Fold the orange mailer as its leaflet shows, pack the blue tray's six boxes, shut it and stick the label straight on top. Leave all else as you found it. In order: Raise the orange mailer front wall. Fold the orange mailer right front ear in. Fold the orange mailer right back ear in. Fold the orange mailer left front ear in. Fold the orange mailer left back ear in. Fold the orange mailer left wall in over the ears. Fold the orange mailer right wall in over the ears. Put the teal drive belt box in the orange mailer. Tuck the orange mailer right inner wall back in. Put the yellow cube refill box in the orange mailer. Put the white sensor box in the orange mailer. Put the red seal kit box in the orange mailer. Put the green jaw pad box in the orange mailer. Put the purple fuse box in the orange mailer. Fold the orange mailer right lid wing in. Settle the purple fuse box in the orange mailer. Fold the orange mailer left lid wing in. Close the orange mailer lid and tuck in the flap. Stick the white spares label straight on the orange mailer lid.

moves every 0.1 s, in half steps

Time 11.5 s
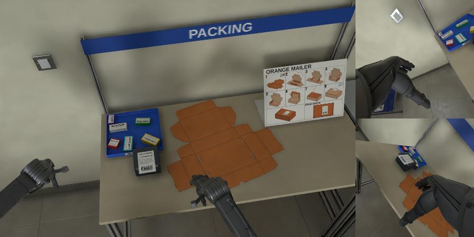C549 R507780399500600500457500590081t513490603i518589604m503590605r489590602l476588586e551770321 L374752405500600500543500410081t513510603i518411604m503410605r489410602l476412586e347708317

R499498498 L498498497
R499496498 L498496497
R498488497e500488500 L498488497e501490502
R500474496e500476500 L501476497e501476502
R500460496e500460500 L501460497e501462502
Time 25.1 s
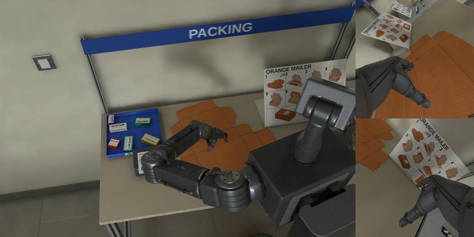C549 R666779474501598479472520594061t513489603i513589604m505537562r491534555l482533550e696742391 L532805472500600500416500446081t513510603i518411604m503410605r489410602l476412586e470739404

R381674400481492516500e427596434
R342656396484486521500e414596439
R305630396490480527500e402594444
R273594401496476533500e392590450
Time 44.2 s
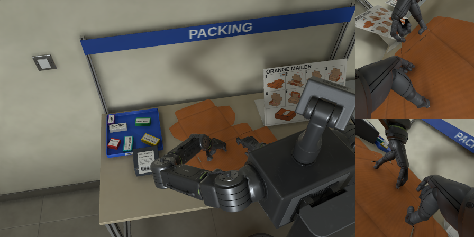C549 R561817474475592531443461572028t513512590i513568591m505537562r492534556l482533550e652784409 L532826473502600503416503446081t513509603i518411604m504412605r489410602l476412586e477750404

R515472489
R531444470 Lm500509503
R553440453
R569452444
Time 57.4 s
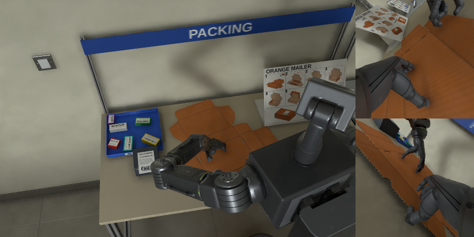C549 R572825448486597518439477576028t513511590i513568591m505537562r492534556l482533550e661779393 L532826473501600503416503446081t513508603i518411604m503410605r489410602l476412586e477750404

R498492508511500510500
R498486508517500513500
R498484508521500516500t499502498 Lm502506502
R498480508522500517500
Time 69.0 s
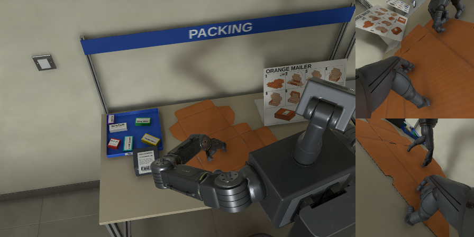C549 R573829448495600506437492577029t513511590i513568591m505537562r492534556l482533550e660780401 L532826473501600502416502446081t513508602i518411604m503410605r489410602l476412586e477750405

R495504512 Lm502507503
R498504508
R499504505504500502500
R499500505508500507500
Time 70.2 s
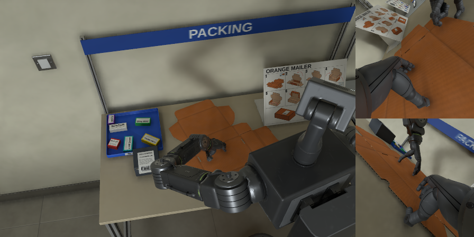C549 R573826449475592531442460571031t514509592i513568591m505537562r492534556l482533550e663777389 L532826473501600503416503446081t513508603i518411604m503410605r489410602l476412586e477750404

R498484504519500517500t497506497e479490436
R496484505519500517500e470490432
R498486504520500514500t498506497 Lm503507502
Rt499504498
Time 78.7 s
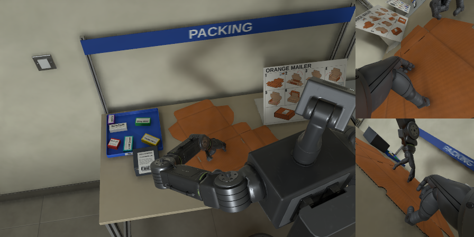C549 R571822448467586540446448566028t513511590i513568591m505537562r492534556l482533550e657775375 L532826473501600503416503446081t514507602i518411604m503410605r489410602l476412586e477750404

R445500446473496478500
R428504452470496476500
R414506460469494474500
R410508465471494475500e417544544
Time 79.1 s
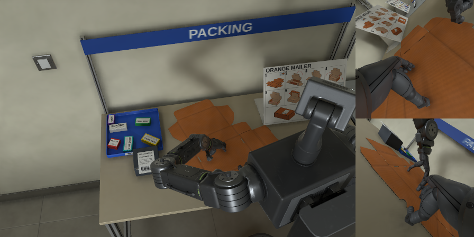C549 R559823439480595524439469573028t513511590i513568591m505537562r492534556l482533550e654780384 L532826473501600503416503446081t514508602i518411604m503410605r489410602l476412586e477750404

R410516474471494475500e412542556
R421524484472494477500e413534560
R448526494477496481500e435522547
R474524499484498488500
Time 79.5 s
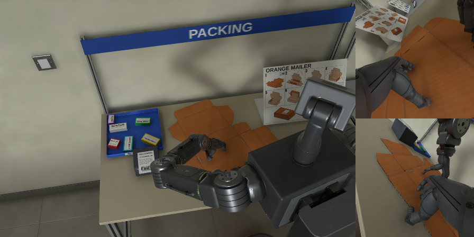C549 R547827435493599509434488574028t513511590i513568591m505537562r492534556l482533550e639786393 L532826473502600502416503446081t514508602i518411604m504410605r489410602l476412586e477750405

R493518504
R498514508496500498500
R497508511
R495504512 Lm502508502
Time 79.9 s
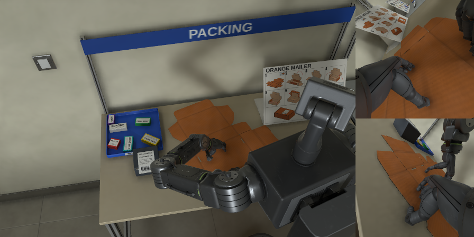C549 R546829436495600507433492574028t513511590i513568591m505537562r492534556l482533550e636787395 L532826473501600503416503446081t514508602i518411604m503410605r489410602l476412586e477750405

R495504512
R497504511
hold
R498504508
R498502508t500501500
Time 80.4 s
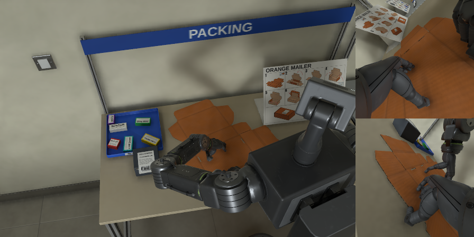C549 R545829437495600506433492574030t513510591i513568591m505537562r492534556l482533550e635787396 L532826473501600503416502446081t513508602i518411604m503410605r489410602l476412586e477750405

R498498508501500502500
R499494505506500506500 Lm503509502
R499486505511500510500
R500478504516500516500t498503499
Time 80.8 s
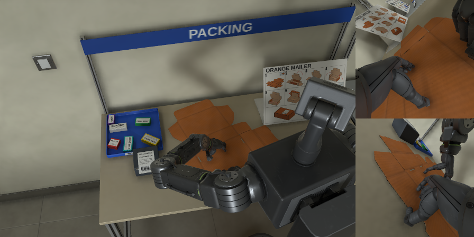C549 R545828438493599509434489574031t514509592i513568591m505537562r492534556l482533550e636787395 L532826473501600502416502446081t514508602i518411604m503410605r489410602l476412586e477750405

R500474504520500518500t498504499
R500480504516500516500t498505498
Rt497505498
hold
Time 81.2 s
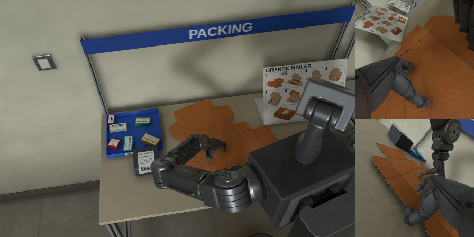C549 R545825438484597517435477572031t514509592i513568591m505537562r492534556l482533550e640786393 L532826473501600502416502446081t514508602i518411604m503410605r489410602l476412586e477750405

Rt497506497
R497498506
Rt496506497
Rt496506496
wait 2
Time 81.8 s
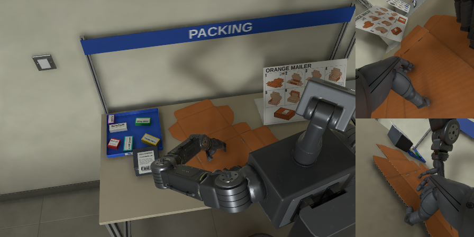C549 R545825437484597518435476572029t514510591i513568591m505537562r492534556l482533550e640786392 L532826473501600503416502446081t513508602i518411604m503410605r489410602l476412586e477750405

hold
hold
R497492511507500505500t496505496
R497486511513500511500
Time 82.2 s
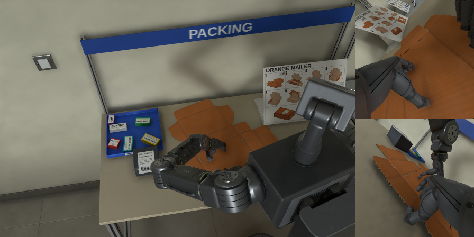C549 R545824437483597519436474572029t514511591i513568591m505537562r492534556l482533550e640786392 L532826473501600503416502446081t513508602i518411604m503410605r489410602l476412586e477750405

R497482511518500515500
R500484507516500516500t499500499
R502484503516500516500t502495501e517496490 Lm503509503
R501484502515500514500t503495502e518496499 Lt502498501
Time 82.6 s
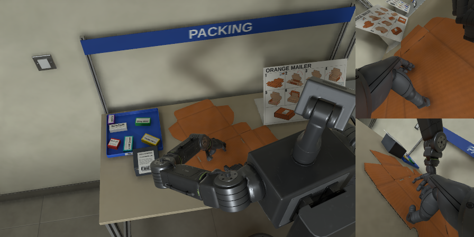C549 R545821439474592529439461569026t511514590i513568591m505537562r492534556l482533550e642785390 L532826473501600502416502446081t514508602i518411604m504410605r489410602l476412586e477750405

R500488500511500510500
R500494500506500506500
Rt500499500
hold
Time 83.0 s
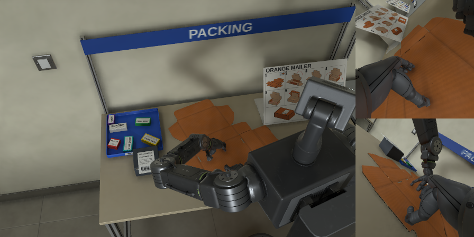C549 R545820439471590533440456567028t513511590i513568591m505537562r492534556l482533550e644784390 L532826473501600503416503446081t514508603i518411604m504410605r489410602l476412586e477750405

hold
hold
hold
hold
Lm502508502
hold
hold
hold
hold
hold
hold
hold
hold
hold
Lm502508502
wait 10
Lm502507502
hold
hold
hold
hold
hold
hold
hold
R501504495490500492500
R505510488484500484500
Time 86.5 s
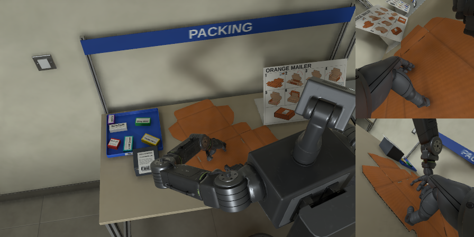C549 R545820439472591531440458568028t513511590i513568591m505537562r492534556l482533550e644785390 L532826473501600502416502446081t513508603i518411604m503410605r489410602l476412586e477750405

R506516483478500478500
R506520483475500477500
R503524489474500476500
R500528496473500478500
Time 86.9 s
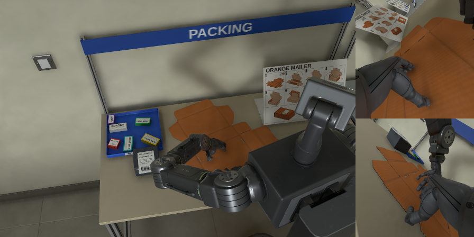C549 R546823436484597518435476572028t513511590i513568591m505537562r492534556l482533550e641786392 L532826473501600502416502446081t513508603i518411604m503410605r489410602l476412586e477750405

R500530500477500481500
R499528503483500487500
R499522503490500492500
R497516506
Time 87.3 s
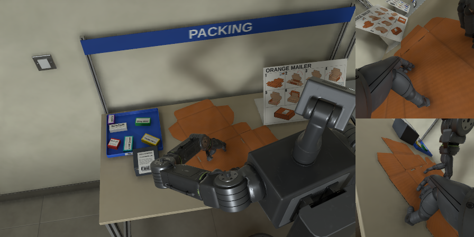C549 R546828436493600507434490574028t513511590i513568591m505537562r492534556l482533550e637787394 L532826473501600502416502446081t514508603i518411604m503410605r489410602l476412586e477750405

R496510509
R495504515
R495504515
R495504515
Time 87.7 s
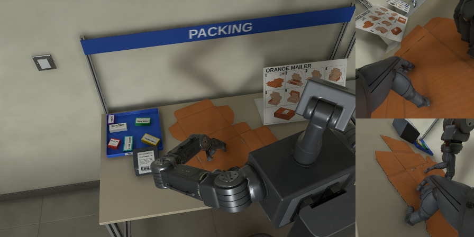C549 R545829437494600506434491574029t513510591i513568591m505537562r492534556l482533550e636787396 L532826473501600502416502446081t513508603i518411604m503410605r489410602l476412586e477750405

Lm503507503
hold
R497500506508500507500
R499496505515500514500t499503500
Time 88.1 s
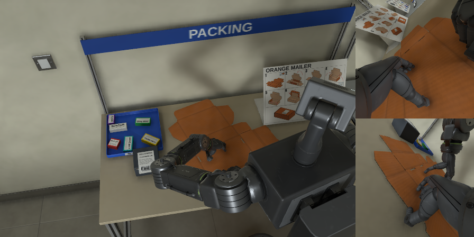C549 R545829438494600507434491574031t514509591i513568591m505537562r492534556l482533550e636787396 L532826473501600503416503446081t513507603i518411604m503410606r489410602l476412586e477750405

R499490505523500519500
R500486504525500523500t499504499e529494483 Lm504507502
R500480504529500525500t498505498
R500476504530500527500t498506498
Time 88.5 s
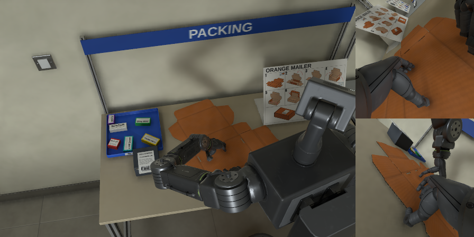C549 R545827438482596521436473572032t515508592i513568591m505537562r492534556l482533550e640786392 L532826473501600503416503446081t513507603i518411604m503410606r489410602l476412586e477750405

R500470507531500528500t497507497e526490480
R498470508531500528500e525492492
R497466511532500527500t496507497e522492494 Lm504508501
R496466509530498527500t498502499e515494486
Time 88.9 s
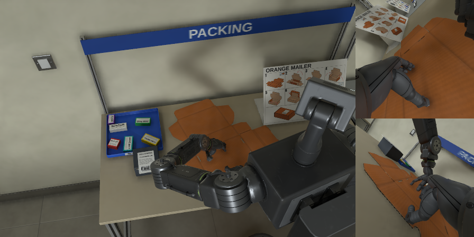C549 R545821439467587538443450565025t512514589i513568591m505537562r492534556l482533550e645784390 L532826473501600502416503446081t513508603i518411604m504410605r489410602l476412586e477750405

R498464508529498525500t501497501e512494488
R494464510525498523500e508498498 Lm502507502
R493466516518498515500
R490470522511500510500
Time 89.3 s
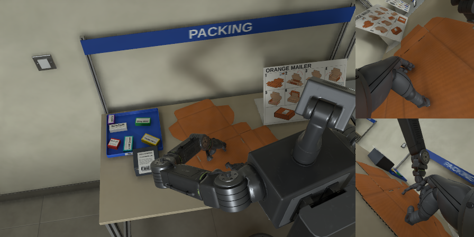C549 R543814442456575549450434556028t513512590i513568591m505537562r492534556l482533550e646784389 L532826473501600502416502446081t514508603i518411604m504410605r489410602l476412586e477750405

R487474529 Lm502507503
R484478532
R483482535499500498500e487510533 Lm501507503
R485488534e492510549
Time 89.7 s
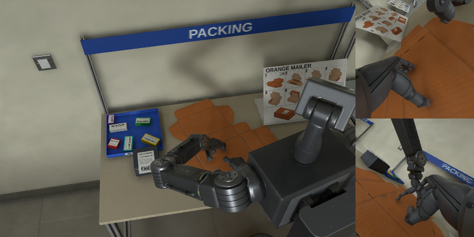C549 R541810447455573551451432555028t513511590i513568591m505537562r492534556l482533550e644785391 L532826473501600502416502446081t513508603i518411604m504410605r489410602l476412586e477750405

R489494525
hold
hold
hold
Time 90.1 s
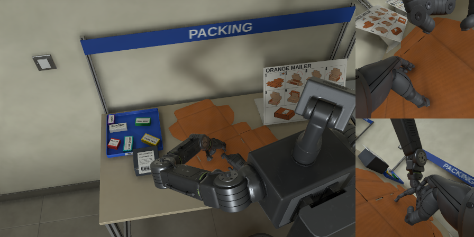C549 R539809450456574551451433555028t513511590i513568591m505537562r492534556l482533550e643786396 L532826473501600502416502446081t513508603i518411604m504410605r489410602l476412586e477750405

R501500502
Lm501508502
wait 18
Lm501507503
hold
hold
hold
Lm501507502
hold
hold
hold
hold
hold
hold
hold
hold
hold
hold
hold
hold
hold
Lm501507501
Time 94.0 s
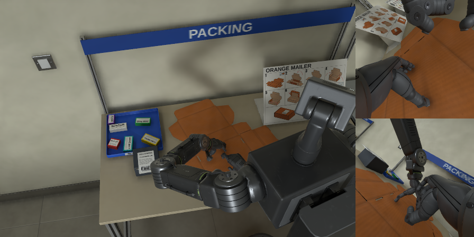C549 R539809450456574551451433555028t513511590i513568591m505537562r492534556l482533550e643786396 L532826473501600502416503446081t513508603i518411604m503410605r489410602l476412586e477750405

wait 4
Lm501507503
hold
hold
hold
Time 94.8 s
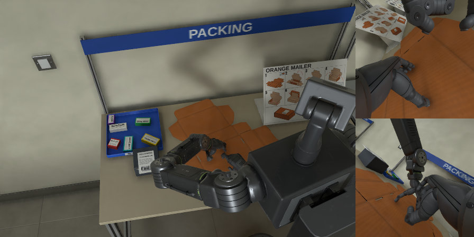C549 R539809450456574551451433555028t513511590i513568591m505537562r492534556l482533550e643786397 L532826473501600502416502446081t513508603i518411604m503410605r489410602l476412586e477750405

hold
Lm502507503
hold
hold
hold
hold
hold
Lm501507502
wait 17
R503500494493500495500t500498500i500502500
R508502486487500489500t500497501i500503501
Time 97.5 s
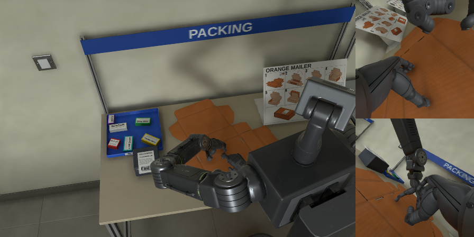C549 R540809450457576549450435557030t513511591i513569591m505537562r492534556l482533550e643786396 L532826473501600502416503446081t513508603i518411604m503410605r489410602l476412586e477750405

R509500481484500484500t500494504i500505504
R510500478484498484500t500498502i500502502 Lm501507502
R510500478482498485500t500495505i500505505
R509502476482498485500t500498502i500502502
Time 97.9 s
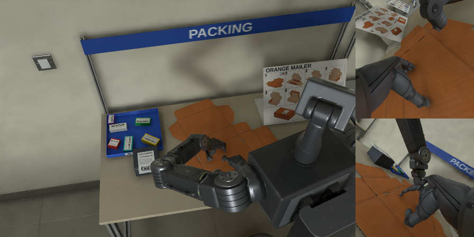C549 R542810445464584540444446563038t513505595i513575596m505537562r492534556l482533550e644786396 L532826473501600502416502446081t513508603i518411604m503410605r489410602l476412586e477750405

R507504477482500485500t500494507i500505507
R508506479484500484500t500497503i500502503
R508510482484500484500t500495506i500503507
R506512483484500484500i500502502
